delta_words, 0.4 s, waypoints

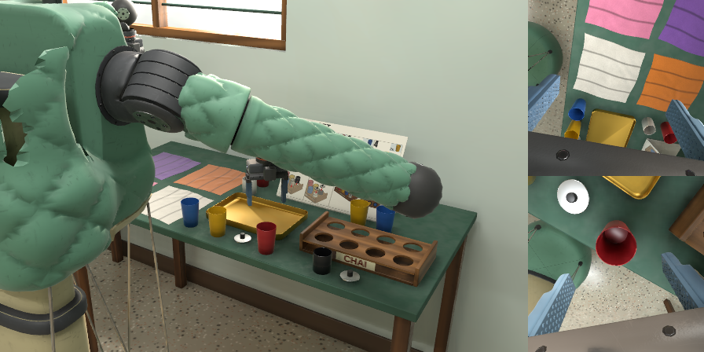R 12 673 1427, 0 100 -1, 97 0 22, 90. L -452 402 1823, 0 100 0, 51 0 86, 110. Base. Camera 1626, 0 39 92, 100 -1 0

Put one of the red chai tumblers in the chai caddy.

R down 107 tipaway 0 L right 0 tipaway 0 B500500500
